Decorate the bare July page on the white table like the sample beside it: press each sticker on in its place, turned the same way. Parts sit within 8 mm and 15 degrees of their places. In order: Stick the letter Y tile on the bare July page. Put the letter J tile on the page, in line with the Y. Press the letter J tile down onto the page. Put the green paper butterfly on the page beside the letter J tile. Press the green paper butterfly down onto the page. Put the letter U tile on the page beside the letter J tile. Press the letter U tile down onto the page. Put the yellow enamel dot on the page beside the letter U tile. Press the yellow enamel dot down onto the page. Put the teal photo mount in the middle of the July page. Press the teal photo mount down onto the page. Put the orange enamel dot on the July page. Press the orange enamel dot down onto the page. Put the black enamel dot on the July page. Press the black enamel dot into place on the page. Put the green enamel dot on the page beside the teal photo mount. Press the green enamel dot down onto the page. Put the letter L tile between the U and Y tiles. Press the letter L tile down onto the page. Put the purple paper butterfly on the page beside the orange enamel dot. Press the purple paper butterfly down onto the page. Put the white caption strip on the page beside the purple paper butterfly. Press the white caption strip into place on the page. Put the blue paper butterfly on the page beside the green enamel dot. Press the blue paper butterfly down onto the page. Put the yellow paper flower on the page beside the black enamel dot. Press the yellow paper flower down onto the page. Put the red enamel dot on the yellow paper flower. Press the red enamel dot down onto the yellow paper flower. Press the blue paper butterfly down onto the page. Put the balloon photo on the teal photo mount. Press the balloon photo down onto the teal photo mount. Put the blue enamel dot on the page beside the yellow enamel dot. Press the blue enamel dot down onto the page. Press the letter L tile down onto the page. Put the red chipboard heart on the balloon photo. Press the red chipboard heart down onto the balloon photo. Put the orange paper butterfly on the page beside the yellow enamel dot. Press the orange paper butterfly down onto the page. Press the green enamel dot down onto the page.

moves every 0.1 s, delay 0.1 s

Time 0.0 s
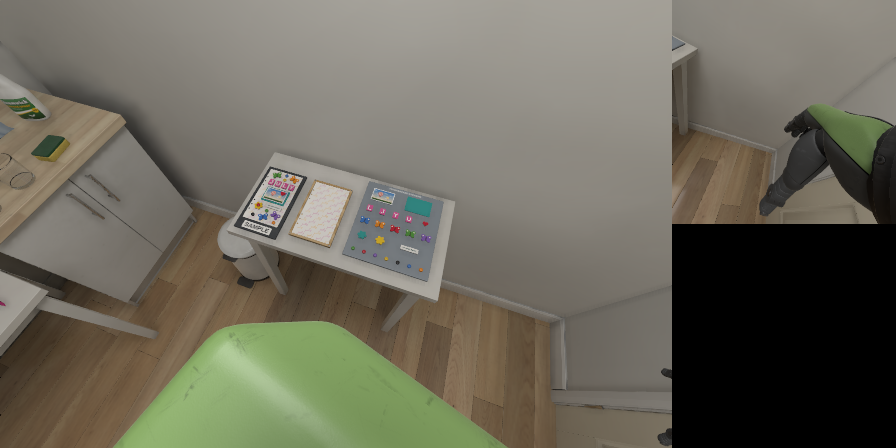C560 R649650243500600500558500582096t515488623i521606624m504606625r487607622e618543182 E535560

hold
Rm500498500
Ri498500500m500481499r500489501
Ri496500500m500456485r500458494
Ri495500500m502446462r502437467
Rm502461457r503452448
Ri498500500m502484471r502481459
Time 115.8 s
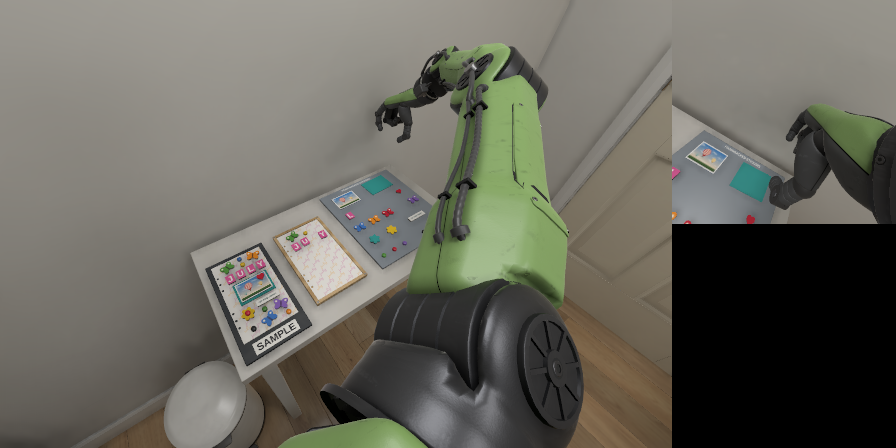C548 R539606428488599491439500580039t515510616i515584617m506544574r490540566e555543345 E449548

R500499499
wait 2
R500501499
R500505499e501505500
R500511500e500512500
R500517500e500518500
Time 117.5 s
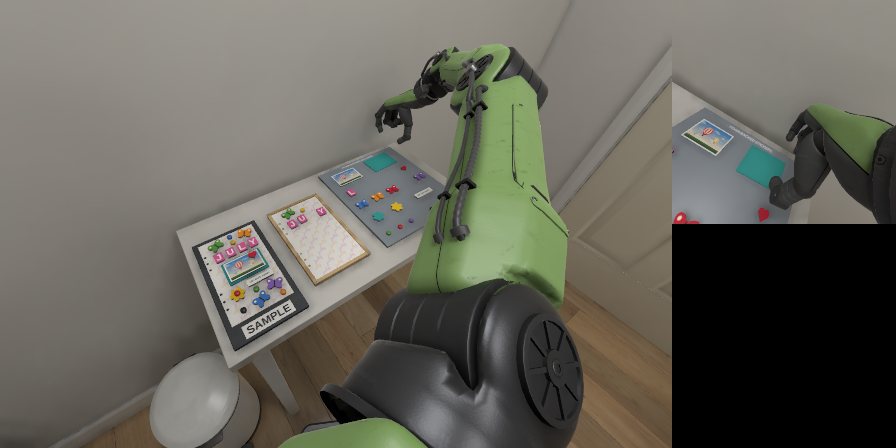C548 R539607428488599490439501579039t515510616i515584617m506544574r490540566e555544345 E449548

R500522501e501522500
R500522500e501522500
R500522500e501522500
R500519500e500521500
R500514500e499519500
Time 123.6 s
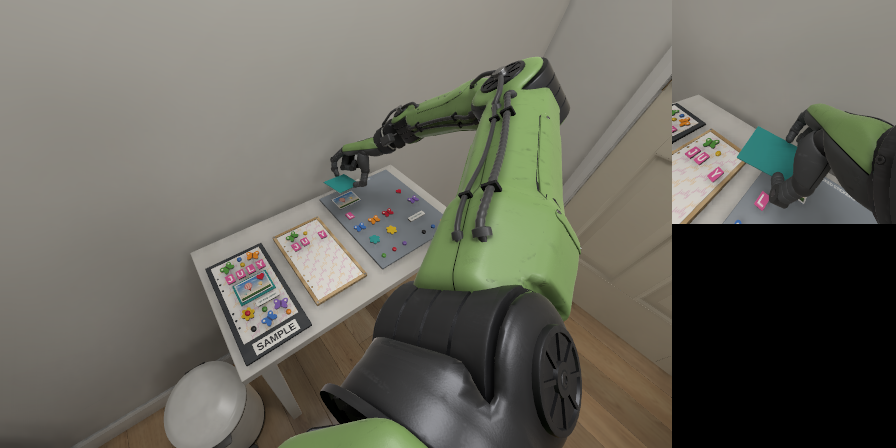C548 R506626399470591472425496566033t516514612i516579614m507545563r489543555e562545342 E449548

R470526467504504498500
R473524467505506496500
R478522466506507495500
R484518467507507494500
R490515468507508493500
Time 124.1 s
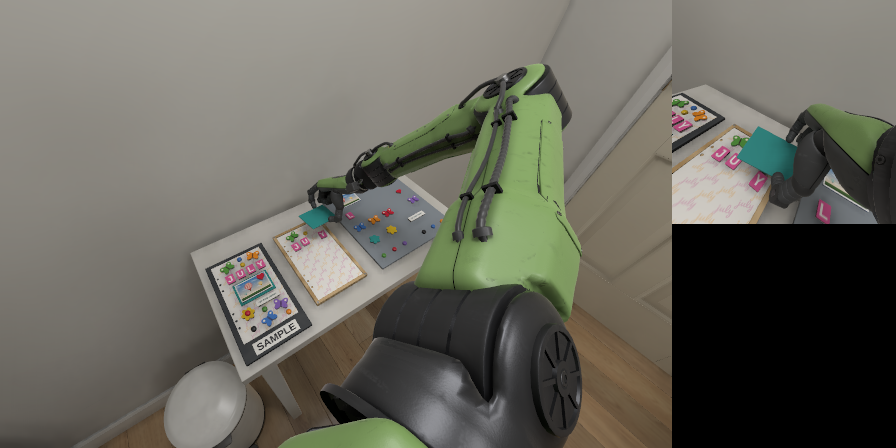C548 R490641380474595483432495573033t516514612i516579614m507545563r489543555e563546342 E449548

R496512469507509492500
R502510470507509492500
R506507474506508493500
R509506479504506493500
R508504487502504495500
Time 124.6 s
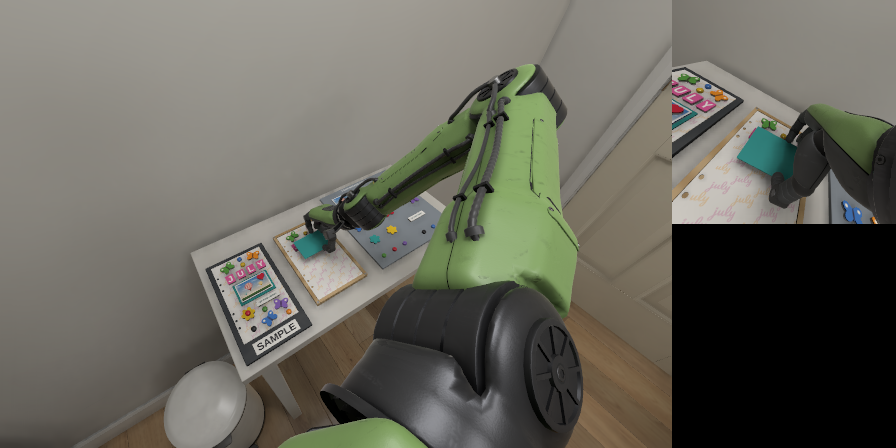C548 R490647366484599497442494581033t516514612i516579614m507545563r489543555e562547343 E449548

R505504492501503497500
R502505497498501498500
R501506499496499499500
R500505500496499499500
R500503501497499499500t501507499i500494498
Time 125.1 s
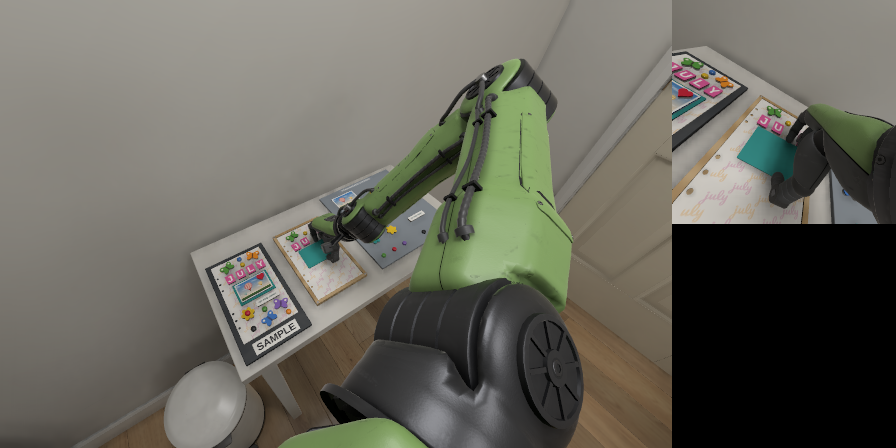C548 R493650362490599496445498583033t516514612i516579614m507545563r489543555e558545344 E449548

Rt500502500i500498500
R500500500500500500500t500499502i500501502
R500496499503501501500
R500494498505502501500t499500499i499501500m500499511r501497511
R500496493503504501500t499505497i500496497m500499509r501497509
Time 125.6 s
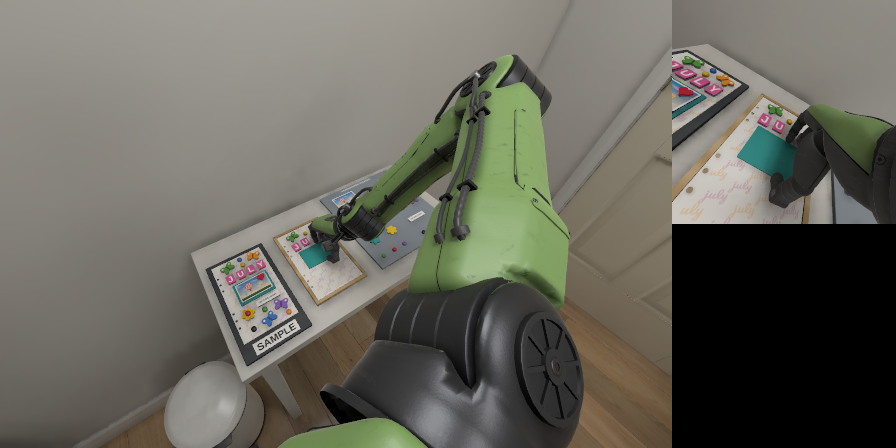C548 R493650362490599496445498583034t516513614i516580615m507545563r489543555e558545345 E449548

R500499489499506501500t500509497i501492497m500500503r500499503
R500501487497506501500t500500497i500501497m500500503r500500503
R501502487496505501500t500499499i500502500m500500502r500500502
R502503487496505500500t501497497i500503496m500500503r500500503
R502503488496504500500t500499500i500500499
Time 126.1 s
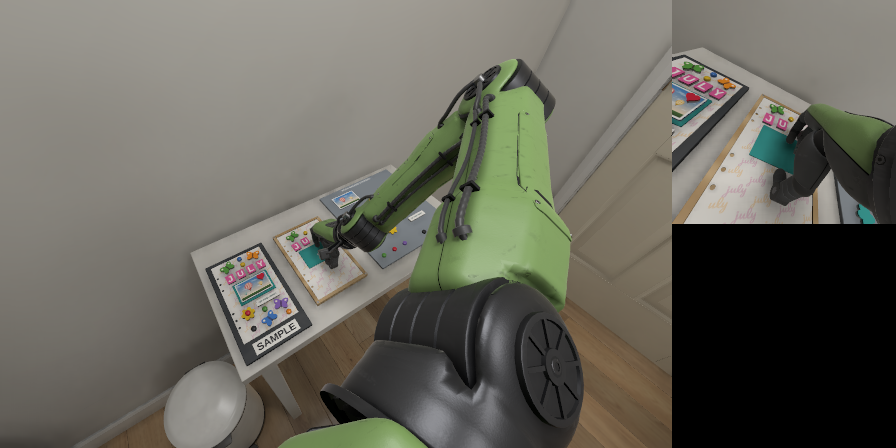C548 R493649356488599495454498589029t515517610i516578612m507544573r490540565e557545345 E449548

R500503493497502500500t500504500i500496499m500500498r500500498
Rt500499500i500501500m500500501r501500500
R500501500499500499500t500503499i500498499m500500499r500500499
Rt500505498i501495497m500500497r500500497
Rt500498499i500503500m500500501r500500501
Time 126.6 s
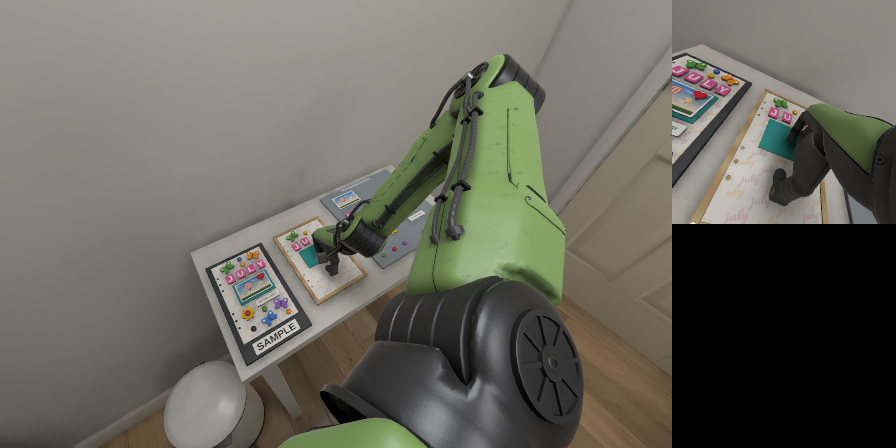C548 R493650353488599492456502590027t516518609i516576609m507544573r491540565e555545346 E449548

Rt500496499i500504499r500500502
R500499500
hold
R499501501
R499502502499500500500
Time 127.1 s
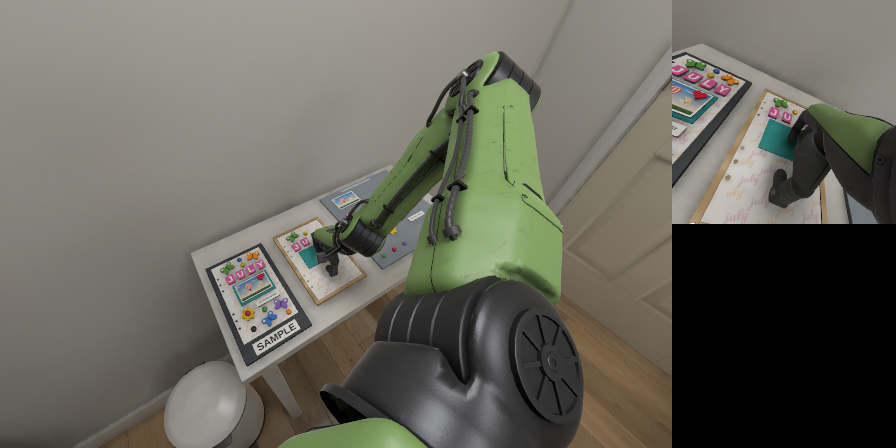C548 R493651353488599492456502590030t516516607i516578607m507544574r490540566e553544346 E449548

R499503501498499499500
R500503500
R500502500499500499500
hold
hold
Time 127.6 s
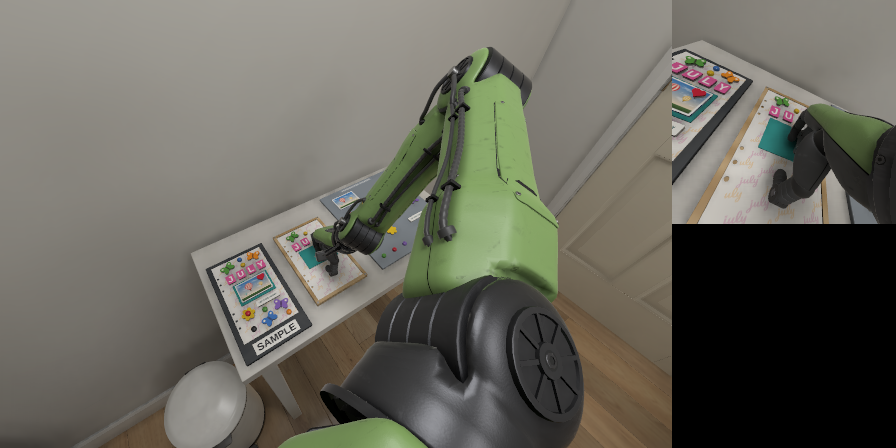C548 R493652354490599490456504589030t516516607i516578607m507544574r490540566e551543347 E449548

R500500499500500500500
Ri499501502
hold
R500502500
R500503500499500500500
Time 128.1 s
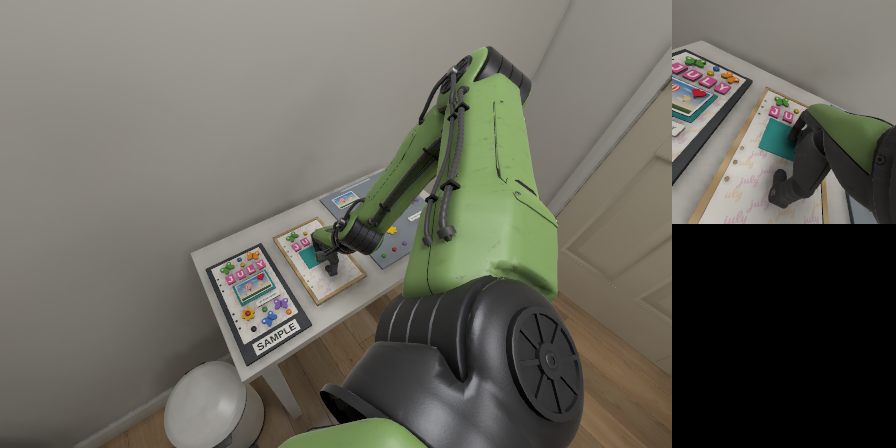C548 R493651354489599490456504590030t516516607i516578607m507544574r490540566e550543347 E449548

hold
R501502499
hold
hold
R500500500501500500500i499501502
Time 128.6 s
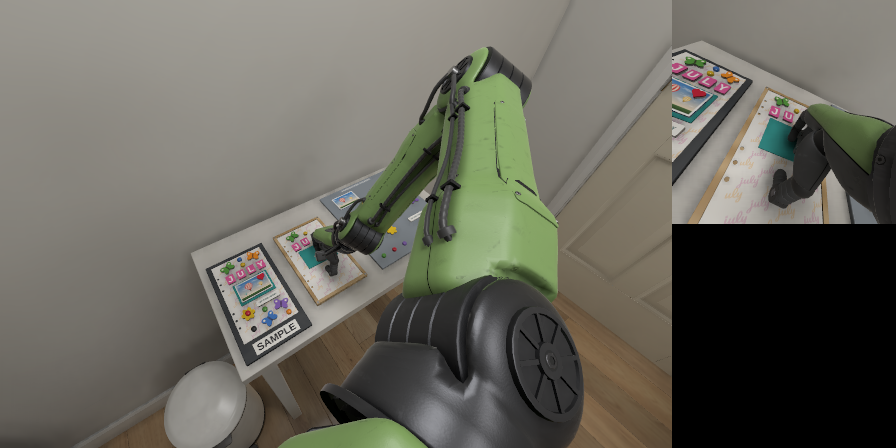C548 R493652354489599490456504589030t516516607i516578607m507544574r490540566e551543347 E449548

R500497499502500501500
R500497499
R500497500501500501500
R500495500503501501500i500499499
R500492499504501501500
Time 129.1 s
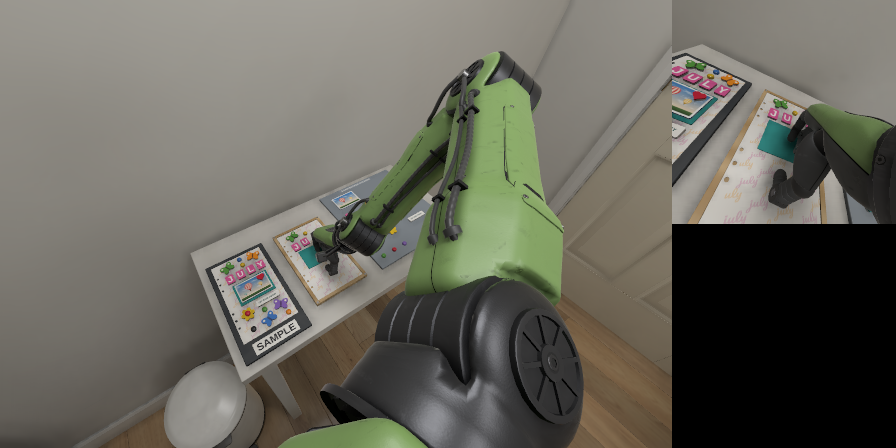C548 R493650354488599493456501590030t516516607i516578609m507544574r490540566e555544346 E449548

R500494499503501501500
hold
hold
hold
hold
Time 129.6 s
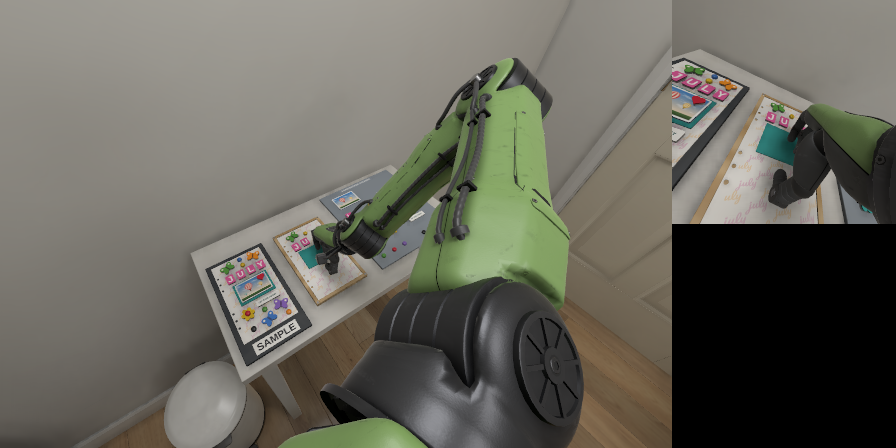C548 R493648353487599496457498590030t516516607i516578608m507544574r490540566e558546345 E449548

R500499500
R500495500e501496500
R500488500e500488500
R500480499e501482499
R500474499e504480498
R500471500e505480498
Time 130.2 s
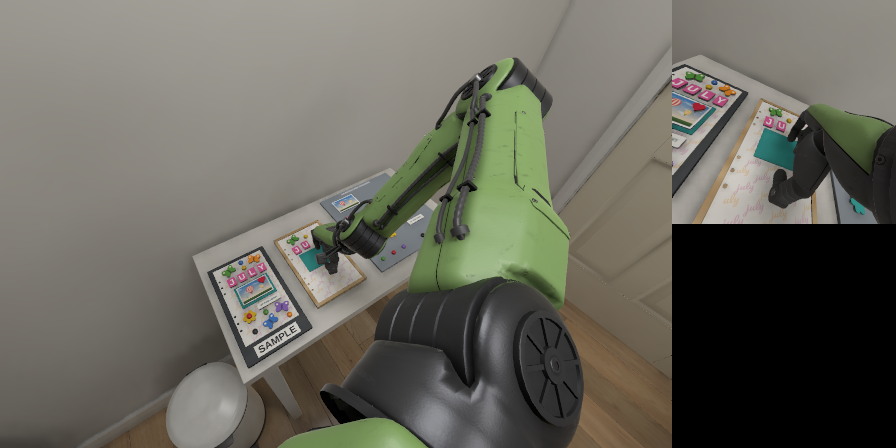C548 R493648353487599496457498590030t516516607i516578608m507544574r490540566e558546344 E449548

R501473500e503479499
R501476500e501479500
R501480501e498478501
R501486501e495481502
hold
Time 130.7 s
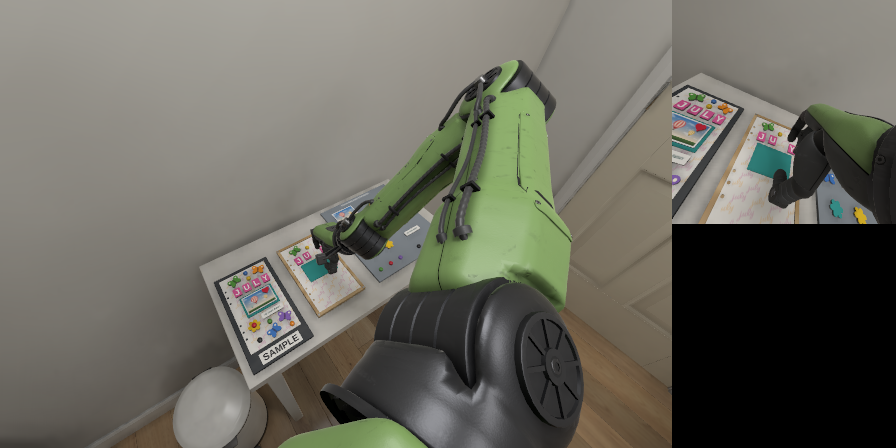C548 R493648353486599497457497590030t516516607i516578608m507544574r490540566e558546344 E449548

hold
hold
hold
hold
R500503502498499501500t501505499i501494499
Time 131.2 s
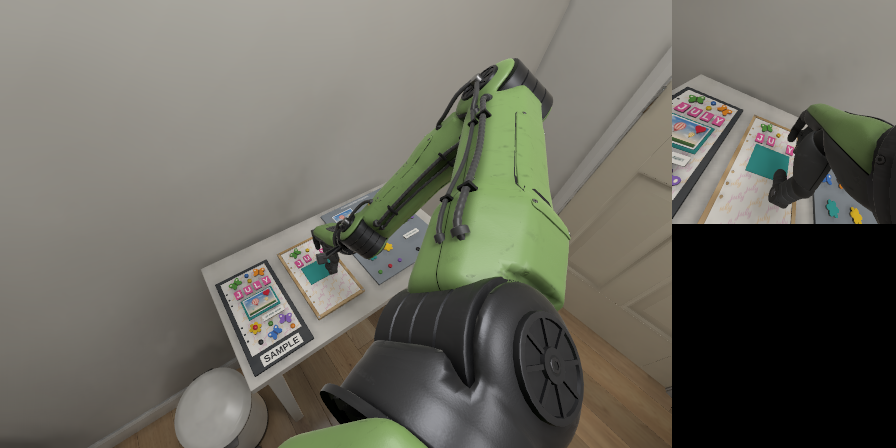C548 R493648353487599496457498590030t516516607i516578608m507544574r490540566e558546344 E449548

R501507506496497502500t501511499i501489500
R503512511494495502500t501512499i501488500
R507516514492494503500t501509500i501495500
R513518517491494503500i501496500
R519517519490493504500t500496500i500499499
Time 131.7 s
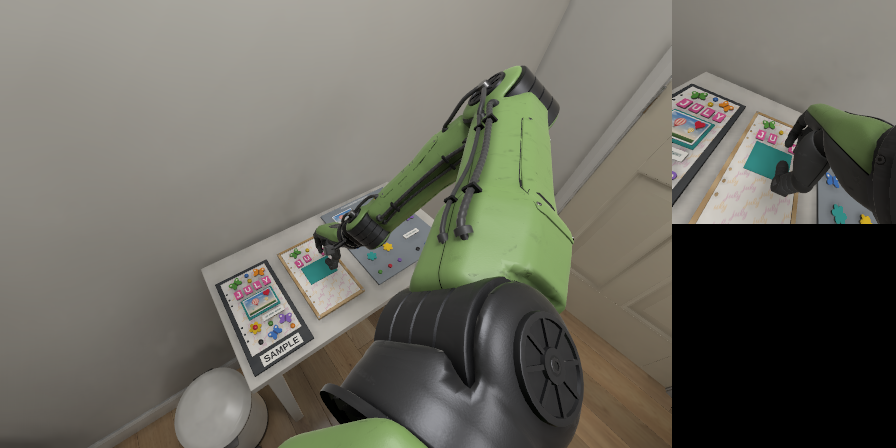C548 R495654358484597484450505586011t517529607i517566608m507544574r490540566e563549342 E449548

R525516520491492504500t500495499i501494498m500500499r500500499
R531513519492492504500t500501500i500499500m499500500r500500501
R537511519492493504500r500500501
R543508518494493504500t500504500m500500501
R547505517496494504500t500501499i500498499m501500500r500500499
